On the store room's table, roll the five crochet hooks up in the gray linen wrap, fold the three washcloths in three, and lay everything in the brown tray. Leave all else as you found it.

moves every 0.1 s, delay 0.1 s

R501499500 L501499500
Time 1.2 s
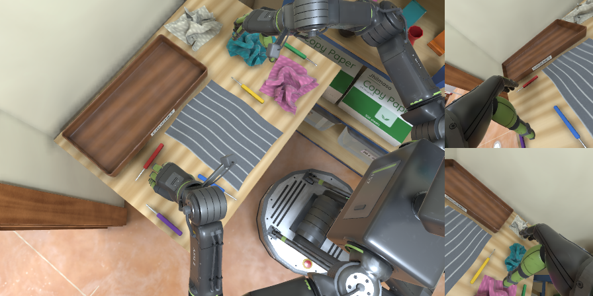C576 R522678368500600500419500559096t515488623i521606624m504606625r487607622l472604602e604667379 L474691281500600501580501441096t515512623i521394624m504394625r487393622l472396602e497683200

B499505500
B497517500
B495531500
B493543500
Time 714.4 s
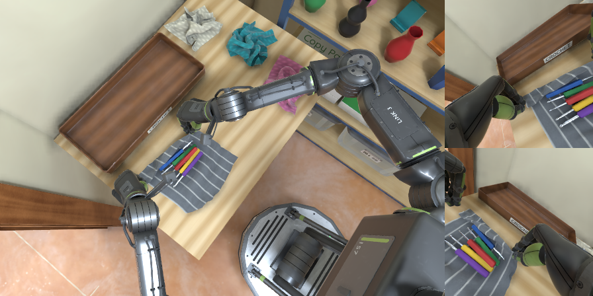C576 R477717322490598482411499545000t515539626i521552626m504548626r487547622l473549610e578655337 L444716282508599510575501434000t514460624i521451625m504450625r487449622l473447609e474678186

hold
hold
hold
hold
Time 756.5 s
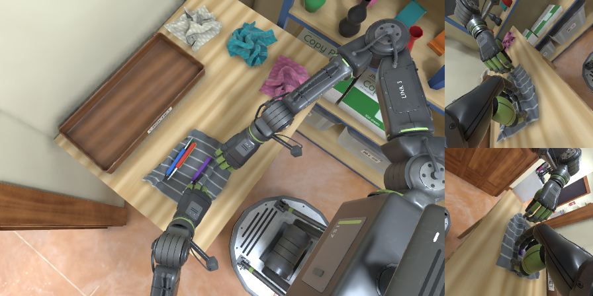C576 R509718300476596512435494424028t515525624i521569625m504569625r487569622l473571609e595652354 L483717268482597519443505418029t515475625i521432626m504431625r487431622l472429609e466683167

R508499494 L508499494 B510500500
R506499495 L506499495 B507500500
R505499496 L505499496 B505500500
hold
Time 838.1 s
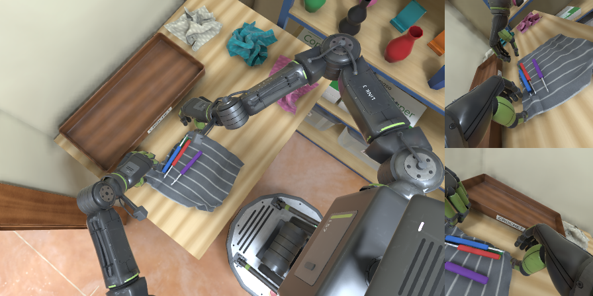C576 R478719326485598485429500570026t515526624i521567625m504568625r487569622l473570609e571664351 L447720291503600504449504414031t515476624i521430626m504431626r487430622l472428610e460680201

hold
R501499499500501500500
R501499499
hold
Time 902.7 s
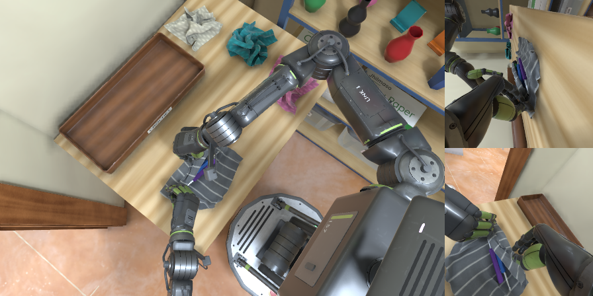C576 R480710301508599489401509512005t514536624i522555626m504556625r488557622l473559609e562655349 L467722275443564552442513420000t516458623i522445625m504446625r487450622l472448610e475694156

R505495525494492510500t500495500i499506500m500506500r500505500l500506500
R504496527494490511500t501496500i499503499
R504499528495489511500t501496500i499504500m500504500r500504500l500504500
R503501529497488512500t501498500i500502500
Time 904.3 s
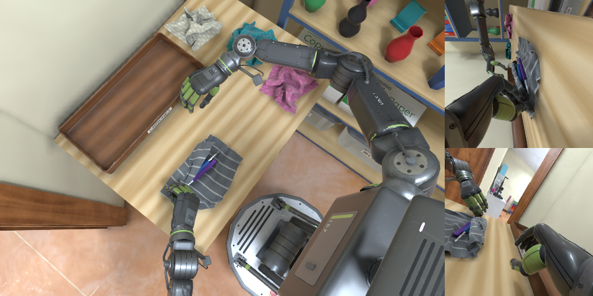C576 R482714340463584459428447456030t515525624i521570626m504569625r488570622l473572609e586681350 L467722275443564552442513420000t516458623i522445625m504446625r487450622l472448610e475695156

R501510508498494509500
R501508507498495507500
R501507506499496505500
R500503503500497503500
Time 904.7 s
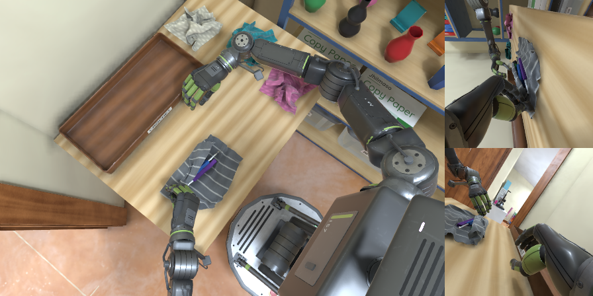C576 R482718344456577453440436452031t514524624i521570626m504570625r488570622l473572609e580686347 L467722275443564552442513420000t516458623i522445625m504446625r487450622l472448610e475695156

R500500500
R500498499500500500500
R501499499
R502499499t501499500m500501500r500501500l500501500
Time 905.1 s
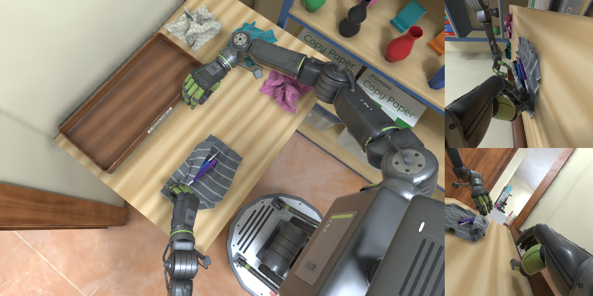C576 R482719345456575451442434451031t514524624i521570626m504570625r488570622l473572609e577686346 L467722275443564552442513420000t516458623i522445625m504446625r487450622l472448610e475695156

R503499495499500500500
R505498491498499501500t500498500i500501500m500502500r500502500l500502500
R508498488497499501500
R509498486497499501500t500498500i500502500m500502500r500502500l499502500
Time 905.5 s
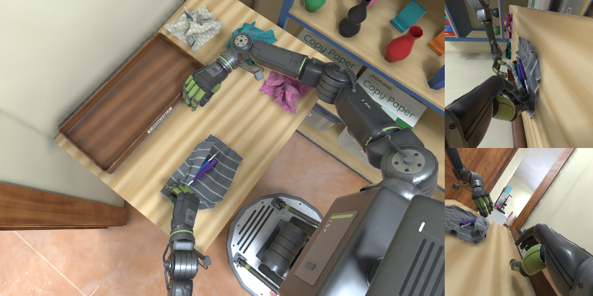C576 R483719343455574450443433452033t515523624i521571626m504571625r487572622l473574609e581688346 L467722275443564552442513420000t516458623i522445625m504446625r487450622l472448610e475695156

R510498482497499501500
R510498480497499501500t500498500i500502500m500502500l500502500
R510499479r500501500l500501500
R510499479l500501500
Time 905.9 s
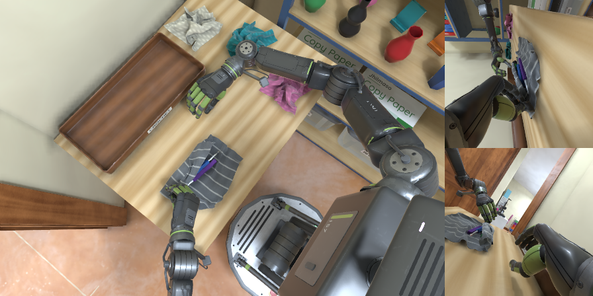C576 R487718335455571446445430454037t515521624i521573626m503573625r487573622l472576609e588691346 L467722275443564552442513420000t516458623i522445625m504446625r487450622l472448610e475695156

R510500478
R509501479i500501500r500501500l500501500
R507501481
R506501483
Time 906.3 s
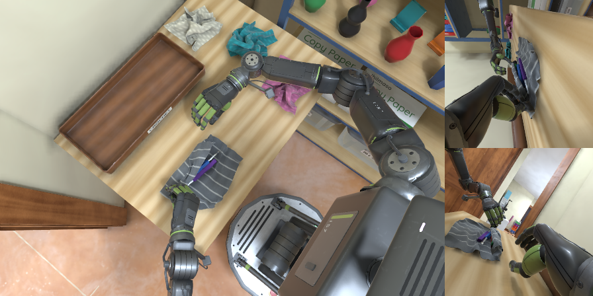C576 R490719327455571446445430454038t515520624i521574626m503574625r487574622l472576609e593692345 L467722275443564552442513420000t516458623i522445625m504446625r487450622l472448610e475695156

R505502485
R504501488
R503500493
hold
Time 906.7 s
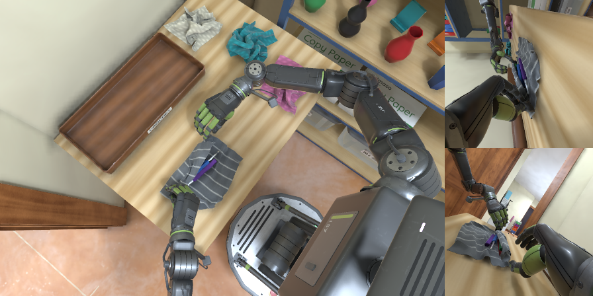C576 R492720321455571446445430454039t515520624i521574626m503574625r487575622l473577609e597693345 L467722275443564552442513420000t516458623i522445625m504446625r487450622l472448610e475695156

hold
hold
R500499498
R499499497
R498500496
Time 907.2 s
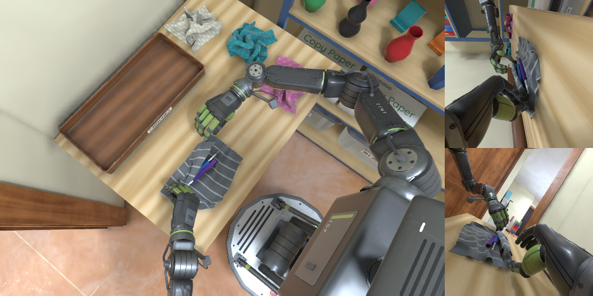C576 R492720320455571446445430454039t515520624i521574626m503574625r487575622l473577609e597693345 L467722275443564552442513420000t516458623i522445625m504446625r487450622l472448610e475695156

R498500495
R498499494
R497499494
R497500493
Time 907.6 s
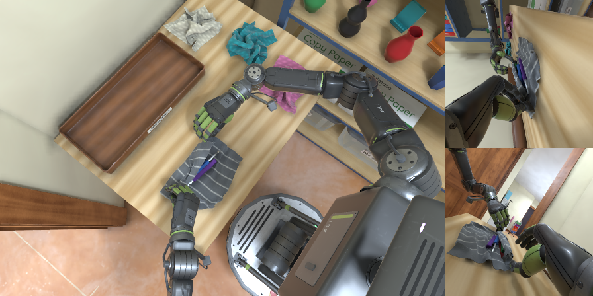C576 R491720318455571446445430454039t515520624i521574626m503574625r487575622l473577609e596694344 L467722275443564552442513420000t516458623i522445625m504446625r487450622l472448610e475695156

R497500493
R497500493
R497500493
R497500493
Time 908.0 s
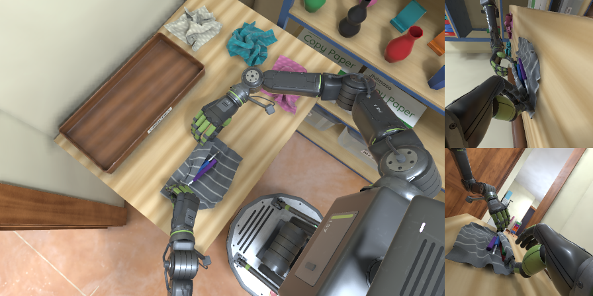C576 R490721315455571446445430454039t515520624i521574626m503574625r487575622l473577609e595695344 L467722275443564552442513420000t516458623i522445625m504446625r487450622l472448610e475695156

R497500493i500499500r500499500l500499500
R497500494
R497500494r500496500l500496500
R498499496t501504500i500497500m501498500r500494500l500494500
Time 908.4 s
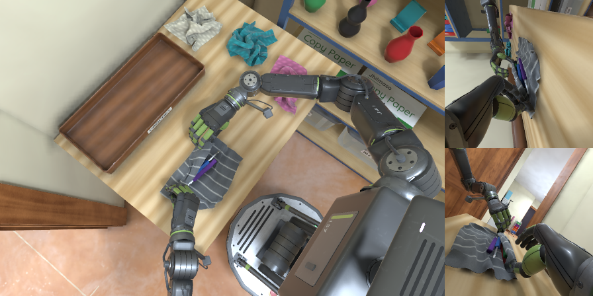C576 R488721313455571446445430454039t515520624i521574626m503574625r487574622l473576609e594696343 L467722275443564552442513420000t516458623i522445625m504446625r487450622l472448610e475695156

R499497497t500503500m501497500r500498500l500498500
R500496498t500503500m500499500r500496500l500496500
R501497499m500498500r500501500l500501500
Rt500504499i500496499r500495500l500495500
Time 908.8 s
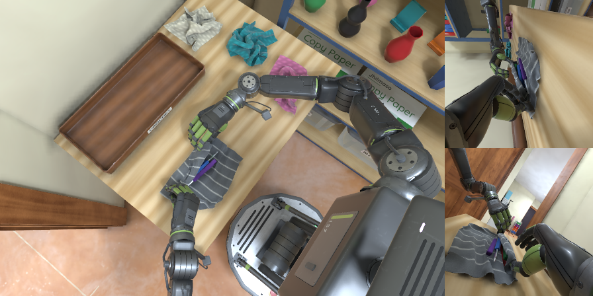C576 R487721312455571446445430454033t515523624i521571626m504572625r487570622l473572609e593696343 L467722275443564552442513420000t516458623i522445625m504446625r487450622l472448610e475695156

R501498500t500499500i500499500m500499500r500501500l500501500
Rt500500501r500502499l500502500
Ri500502500
Rr500502500
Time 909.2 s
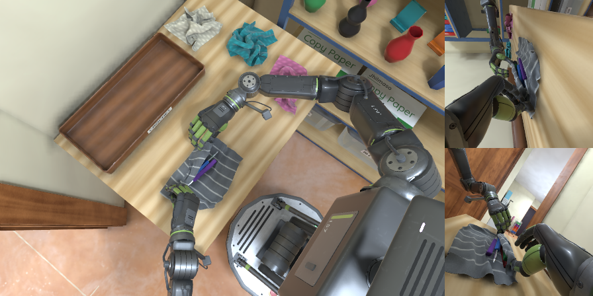C576 R487720312455571446445430454031t515523624i521569625m504571625r487569622l473571609e593696343 L467722275443564552442513420000t516458623i522445625m504446625r487450622l472448610e475695156

hold
Rt500504499i500498500m500499500r500494500l500494500
Rt501509498i499495499m500498499
R502500500t500504500i500496500m500495500r500497500l500497500
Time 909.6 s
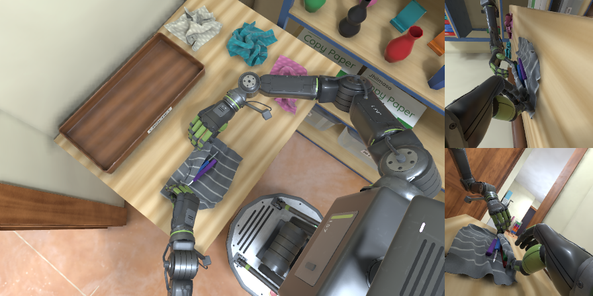C576 R487720312455571446445430454027t515527624i521568625m504570625r487566621l473568609e593696343 L467722275443564552442513420000t516458623i522445625m504446625r487450622l472448610e475695156

Rt500503500i499500500m500499500r500499500l500498500
R502500500i500498501m500497501r500499500
R502499500i500499500m500499500r500496500l500497500
R502500500t500506498i500497499l500497500
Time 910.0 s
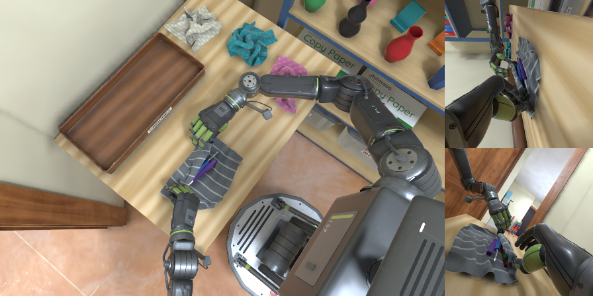C576 R488721312455571446445430454022t515530624i521566625m504567625r487565621l473567609e594696343 L467722275443564552442513420000t516458623i522445625m504446625r487450622l472448610e475695156

R502500500t499500500i500499500r500496500l500496500
R502500501t500504500i500498500m500498500
R502500501t500500501i500498501m500496500r500498500l500498500
R502500501t500502501i500496500m500495500r500496500l500496500
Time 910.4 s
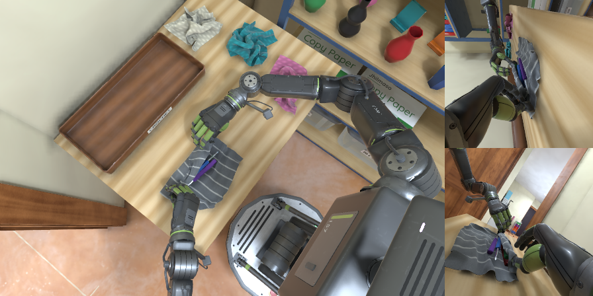C576 R488721313455571446445430454016t515533624i521564625m504564625r487561621l473562609e594696343 L467722275443564552442513420000t516458623i522445625m504446625r487450622l472448610e475695156

R502500501t500503500i500496500m500495500r500497500l500497500
R502500501t500504500i500495500m500495500r500495500l500494500
R503501500t500505500i500495500m500495500r500495500l500494500
Rt500504500i500495500m500495500r500495500l500494500
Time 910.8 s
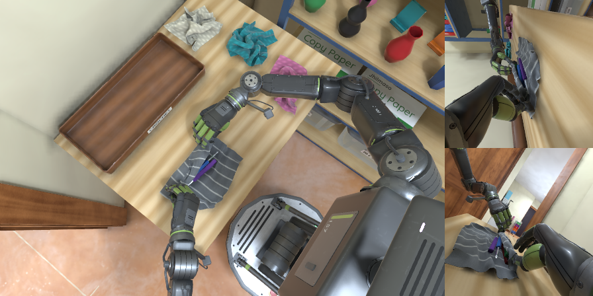C576 R489721313455571446445430454008t515536624i521559625m504559625r487556622l472558610e595696343 L467722275443564552442513420000t516458623i522445625m504446625r487450622l472448610e475695156

R501499500t500504500i500495500m500495500r500495500l500494500
Rt500504500i500495500m500495500r500495500l500494500
Rt500504500i500495500m500495500r500495500
Rt500505500i500494499m500495500r500496500
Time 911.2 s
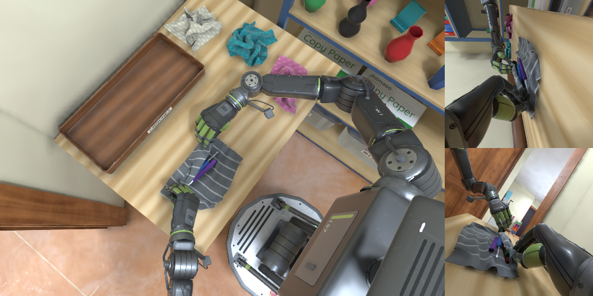C576 R489722313455571446445430454000t515540625i521553626m504552625r487549622l472550610e595696343 L467722275443564552442513420000t516458623i522445625m504446625r487450622l472448610e475695156

Rt500506500i500493499m500495500
Rt500507499
Rt500506498i500495499m500498499
Rt501512496i499493497m500497498
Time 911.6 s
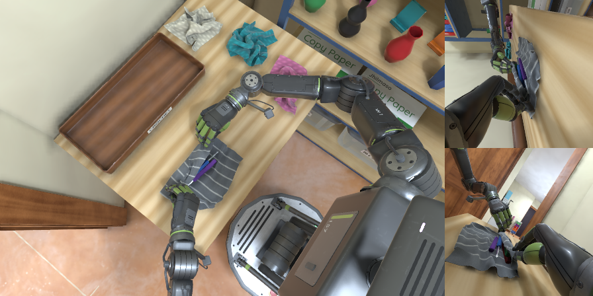C576 R489722313455571446445430454000t515540626i521551626m504549626r487547622l472549610e595696343 L467722275443564552442513420000t516458623i522445625m504446625r487450622l472448610e475695156

Rt501518493i499490496m500496497
Rt501519493i498489496m501495498
hold
hold
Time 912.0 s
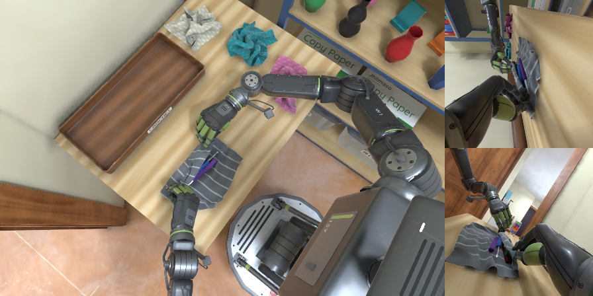C576 R489722313455571446445430454000t514543625i521552626m504547625r487547622l472549610e595696343 L467722275443564552442513420000t516458623i522445625m504446625r487450622l472448610e475695156

hold
R501497499502502501500 L500497500501500501500
R502494499504504501500 L499494501
R503492500505504501500 L498493501501500501500
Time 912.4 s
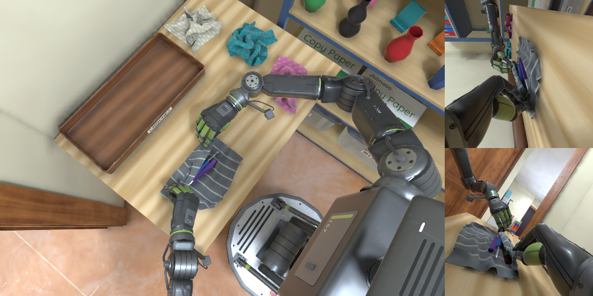C576 R489721313453572449444431454000t514542625i521551626m505547625r487547622l472549610e597695343 L466721275442563552442513420000t516458623i522445625m504446625r487450622l472448610e475695156

R502492500506504501500 L498493501501500501500
R501493499506505502500 L498494501501500502500
R502493498507505502500 L498493501501500502500
R502493498507505502500 L498493501501500502500
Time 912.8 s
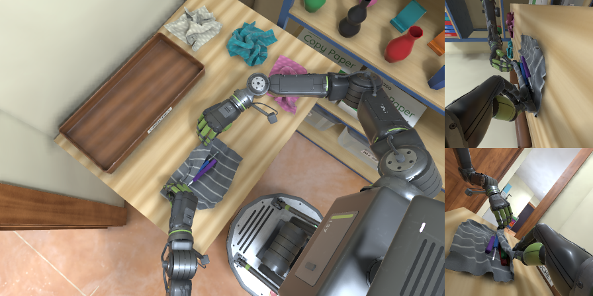C576 R490719314449575458442434452000t514542625i521552626m505547625r487547622l472549610e600693345 L465719276441561553442513420000t516458623i522445625m504446625r487450622l472448610e474694156

R502492499507505503500 L498494501501500502500
R502493499508504504500 L498494501502500502500
R502493498509504504500 L498493502502500502500
R502493498510505503500 L498493502502500502500
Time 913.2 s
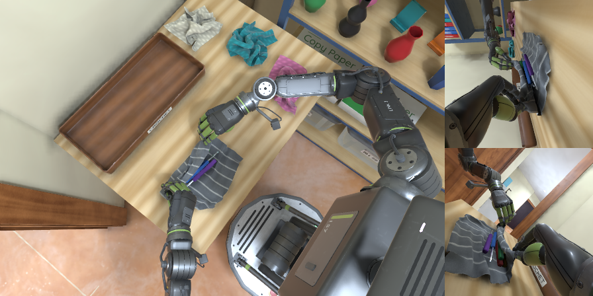C576 R490716314443577470442437448000t514543625i521552626m505547625r487547622l472549610e604690346 L464716276440558554441513420000t516458623i522445625m504446625r487450622l472448610e474694157

R502493498510506504500e506484508 L497493502502500502500
R502494498511505505500 L497494501502500503500
R502494498511505505500 L498494501502500503500
R501494498510505504500 L499494501502500503500
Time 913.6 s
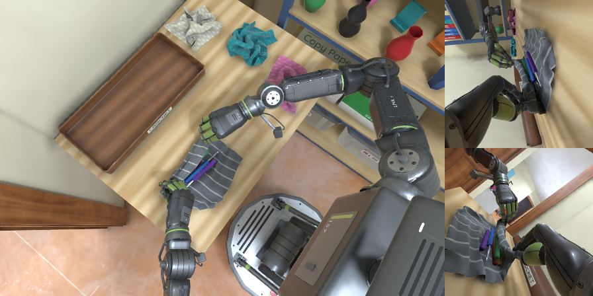C576 R490714314437576487441442443000t514543625i521552626m505547626r487547622l472549610e606684349 L463714277437555556441513420000t516458623i522445625m504446625r487450622l472448610e473694157

R501495498510504504500e500481507 L499495501502500502500
R502495498509503504500e501488504 L500495500501500502500
R502496497508503504500e503502499 L500496500501500502500
R502497497507503503500 L500496500
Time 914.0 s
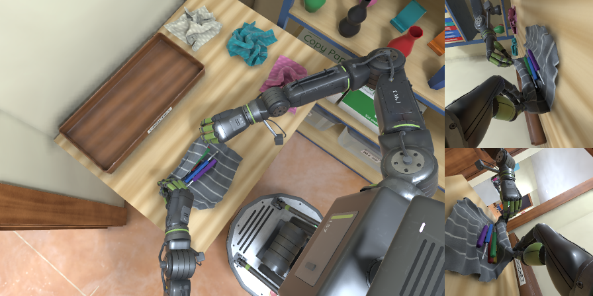C576 R490712314432573501441446439000t514543625i521552626m505548626r487547622l472549610e607677352 L462712278436552557440513421000t516458623i522445625m504446625r487450622l472448610e474694157

R501497498508503504500 L501496500502500502500
R501496498509503504500 L501495500
R502496498510503504500 L501496499501500502500
R502497499510504504500 L500496499501500502500
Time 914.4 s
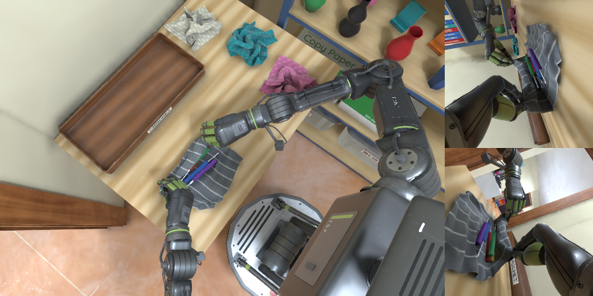C576 R491710314428569513441451436000t514543625i521552626m505548626r487547622l472549610e609685349 L462710278435549558440513421000t516458623i522445625m504446625r487450622l472448610e474695157

R502497499509503505500 L500497499502500502500
R502498499508503504500 L500497500
R501498499
hold
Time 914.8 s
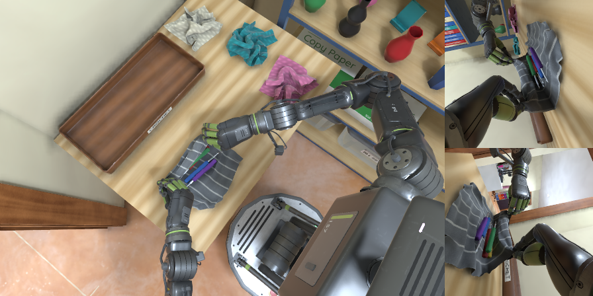C576 R491710314426562524441456433000t514543625i521552626m505548626r487547622l472549610e612692344 L462709278434546559440513421000t516458623i522445625m504446625r487450622l472448610e475695157

L501499499
hold
hold
hold
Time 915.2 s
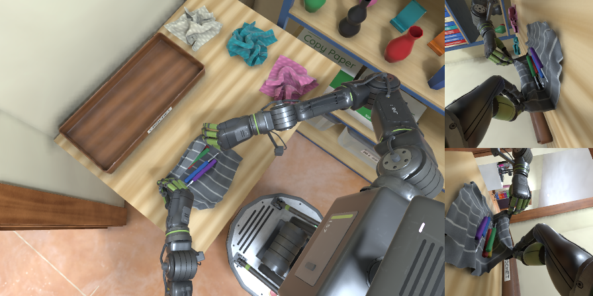C576 R491709314426562524441456433000t514543625i521552626m505548626r487547622l472549610e612693344 L462709278434546559440513421000t516458623i522445625m504446625r487450622l472448610e475695157

hold
hold
hold
hold
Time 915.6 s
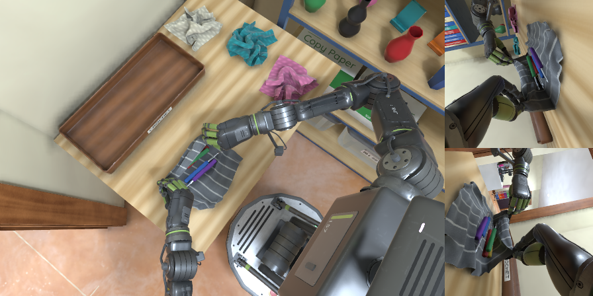C576 R491709314425562524441456432000t514543625i521552626m505548626r487547622l472549610e612693344 L462709278434546559440513421000t516458623i522445625m504446625r487450622l472448610e475695157

hold
hold
R501497499502500501500 L501497499501500501500
R502496500503501502500 L501494499
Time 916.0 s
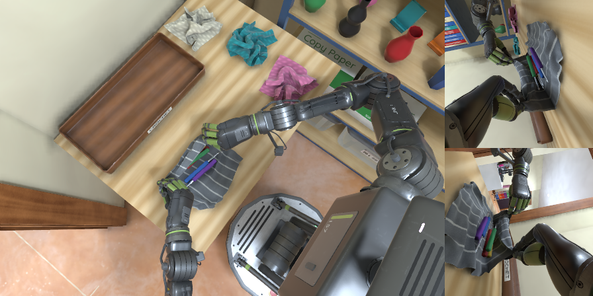C576 R491709314425562524441456432000t514543625i521552626m505548626r487547622l472549610e611693344 L462709278433546559440513421000t516458623i522445625m504446625r487450622l472448610e475695157

R503496499504502502500 L501494498501500502500
R503497499504502502500 L501494498
R502497499504501501500 L501495497501500501500
R502497499504501501500 L501496498501500501500
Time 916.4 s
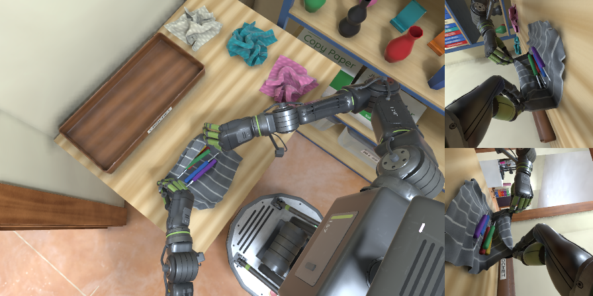C576 R492708314424558529441458431000t514543625i521552626m505548626r487547622l472549610e613695342 L462707278433544559439513421000t516458623i522445625m504446625r487450622l472448610e475695156

R502497499504501501500 L502497498
R503499498504501501500 L503498498
R503500497504501500500 L503499497
R503500497504501500500 L503500497
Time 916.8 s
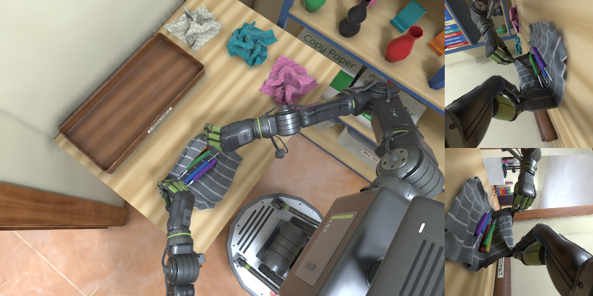C576 R492708314424556534440462430000t514543625i521552626m505548626r487547622l472549610e613697340 L463706277432543560439513422000t516458623i522444625m504446625r487450622l472448610e475695155

R504500496504500500500 L504500497
R505501496504500500500 L505500496
R506501496504501499500 L506500496
R506501495504501499500 L506501495
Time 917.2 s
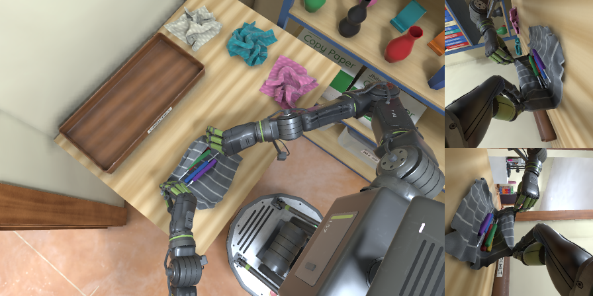C576 R494708312424554537440466428000t514543625i521552626m505548626r487547622l472549610e614698340 L464706276432543559439513422000t516458623i522444625m504446625r487450622l472448610e476695154

R506502495504501499500 L506502495
R505503496504500499500 L506502496
R505503496503500498500 L506502496
R506504496503500497500 L506503496
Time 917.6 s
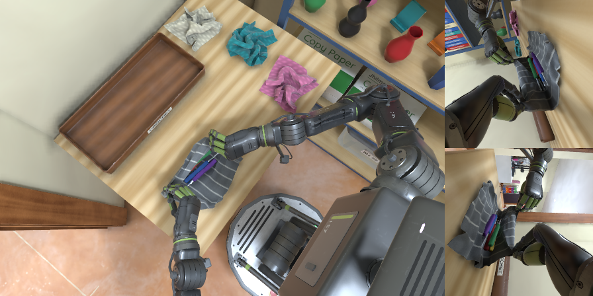C576 R496709311426553541439471426000t514543625i521552626m505548626r487547622l472549610e615700338 L466708274432543559439513422000t516458623i522444625m504446625r487450622l472448610e478696152

R506504495503500497500 L506505496499500499500
R506505495502500497500 L506506496498500498500
R505506496502500497500 L506506496498500498500
R505507496502500497500 L506507496499500498500
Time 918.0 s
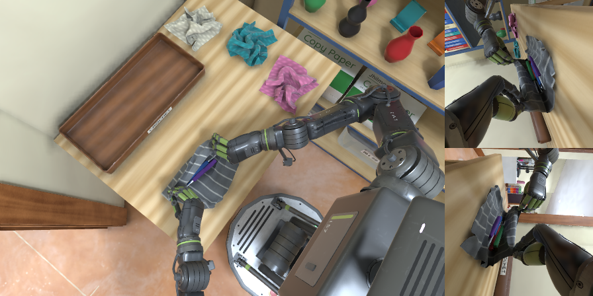C576 R498712309428555543438476426000t514543625i521552626m505548626r487547622l472549610e615700338 L469710272433545559440513421000t516458623i522444625m504446625r487450622l472448610e479696151

R505507496502500496500 L506507497498500497500
R505507496502499496500 L505507497498500497500
R503506497501499497500 L504506497498500498500
R503506498501500497500 L504506497498500498500
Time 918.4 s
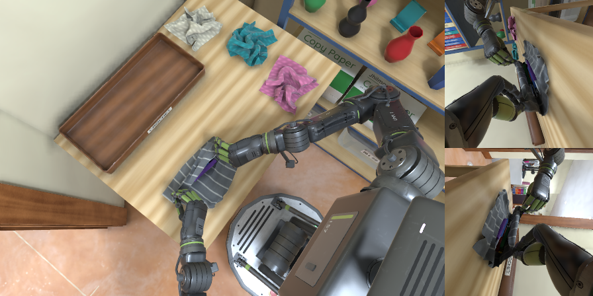C576 R500715307431557544437481424000t514543625i521552626m505548626r487547622l472549610e615700338 L471714271435549558440513421000t516458623i522444625m504446625r487450622l472448610e480697150

R503506498501500497500 L504506497498500497500
R503506497500500496500 L504507498498500497500
R503506498500500496500 L504507498497500497500
R503506498500500496500 L504507498497500496500
